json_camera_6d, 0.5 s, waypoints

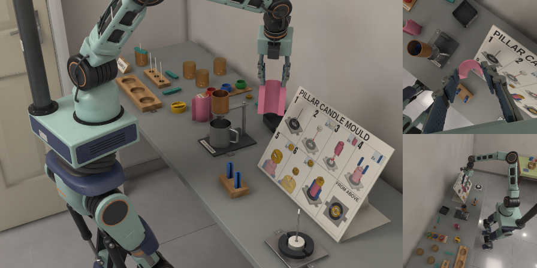R 215 -165 1667, 7 62 78, 98 9 -16, 49. Base. Camera 1078, -2 -85 -53
{"arm": {"position": [0.215, -0.165, 1.667], "rotation": [0.175, -0.779, 0.602, 0.982, 0.094, -0.164], "gripper": 0.049}, "base": [0.000, 0.000, 0.000]}

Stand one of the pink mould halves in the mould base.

{"arm": {"position": [0.247, -0.028, 1.517], "rotation": [0.518, -0.734, 0.438, 0.815, 0.269, -0.513], "gripper": 0.042}, "base": [0.000, 0.000, 0.000]}
